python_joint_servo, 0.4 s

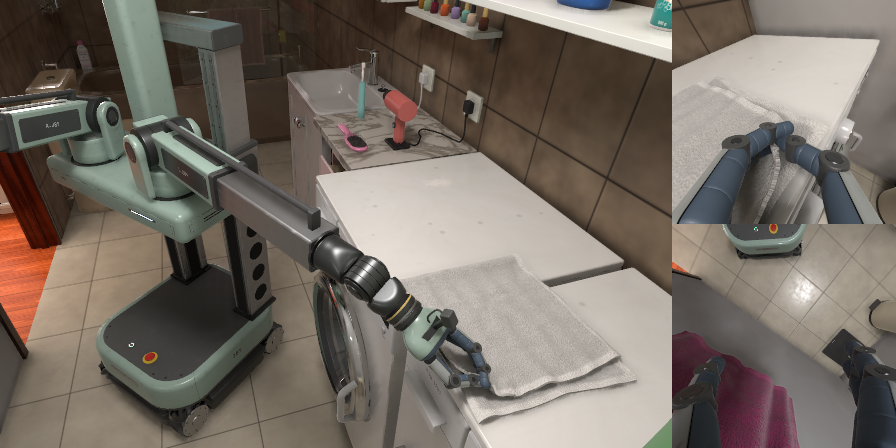R joints -22 103 261 0 -103 -68, 664 85 927, 0 0 -100, 0 100 0, 126, tips 0 -75 146, 12 74 147, -12 74 147. L joints 78 88 270 -24 -31 106, 189 1057 878, -3 86 -50, 98 -7 -18, 0, tips 0 -2 143, 12 2 144, -12 -15 146. Torso joints 511. Camera 695 1103 1497, -69 -44 -57, -54 84 1
right.servo_j([-0.392, 1.794, 0.261, -0.001, -1.794, -1.178])
right.gripper.move(0.126)
right.move_thumb(0.000, -0.075, 0.146)
right.move_index(0.012, 0.074, 0.147)
right.move_middle(-0.012, 0.074, 0.147)
left.servo_j([1.358, 1.543, 0.270, -0.417, -0.549, 1.845])
left.gripper.move(0.000)
left.move_thumb(0.000, -0.002, 0.143)
left.move_index(0.012, 0.002, 0.144)
left.move_middle(-0.012, -0.015, 0.146)
torso.move(0.511)

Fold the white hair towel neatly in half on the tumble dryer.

left.servo_j([1.366, 1.585, 0.263, -0.379, -0.585, 1.802])
left.move_thumb(0.000, -0.027, 0.124)
left.move_index(0.012, 0.021, 0.132)
left.move_middle(-0.012, 0.010, 0.135)
